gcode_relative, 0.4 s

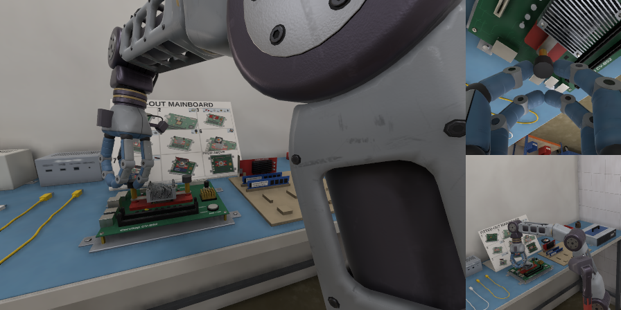R 710 256 83, -14 16 -98, -77 -64 0, 19, tips 18 -17 147, 18 18 147, -18 8 143, -18 -6 143. Base. Head -19 12. Camera 305 160 214, 92 -32 -22, -32 -95 0

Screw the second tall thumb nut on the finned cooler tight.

G91 G1 X-5.2 Y-8.6 Z2.8 A0.0 B-0.1 C37.5 S29.0
M100 (thumb) 0.0 -7.1 0.0
M100 (index) 0.0 6.8 -0.3
M100 (middle) 0.0 8.9 1.5
M100 (ring) 0.0 -9.4 1.5
